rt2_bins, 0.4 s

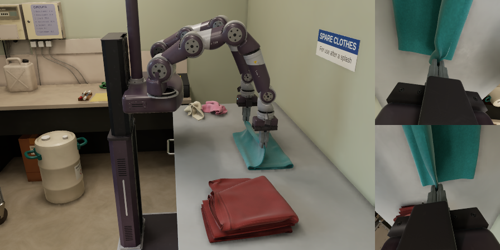R 482 -264 909, 0 0 -100, 100 2 0, 5. L 476 44 908, -1 0 -100, -100 -2 1, 6. Base. Camera 97 -1519 1534, 5 92 -38, 100 -6 -2

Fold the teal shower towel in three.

0 129 128 127 128 128 128 248 129 128 127 128 128 128 244 127 128 128
